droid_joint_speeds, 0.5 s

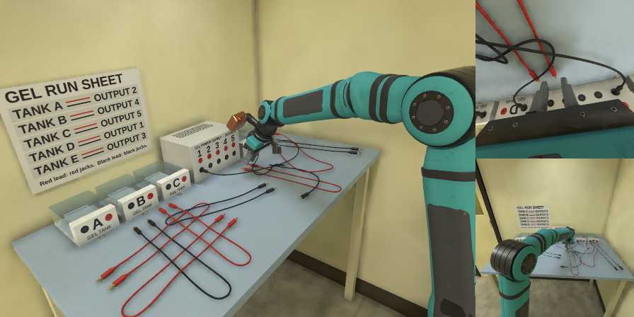R joints 34 9 98 16 45 -32, 733 -407 51, 49 -10 -87, 20 98 0, 25. Camera 258 506 505, 46 -80 -40, -88 -47 -7

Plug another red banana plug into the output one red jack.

[0.01, 0.05, 0.04, 0.11, -0.04, -0.22, 0.82]
